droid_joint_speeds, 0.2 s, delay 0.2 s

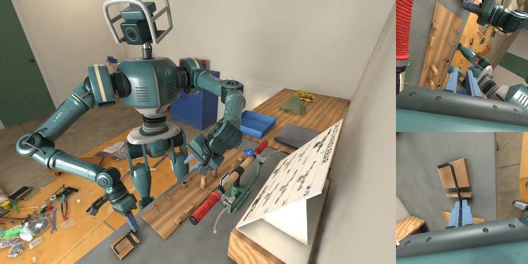R joints 30 56 -63 109 -145 51 125, 446 -225 21, 46 19 -87, -80 -33 -50, 4. L joints 89 6 -94 48 -52 101 -12, 473 -3 255, -58 -26 -77, -64 -44 63, 19. Torso joints 494. Base. Camera 915 -209 656, -77 41 -49, 47 88 0

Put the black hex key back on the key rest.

[0.01, -0.06, -0.02, -0.06, -0.01, 0.03, -0.02, 1.00, 0.00, 0.00, 0.00, 0.00, 0.00, 0.00, 0.00, 0.83, 0.000, 0.000, 0.000, 0.00]
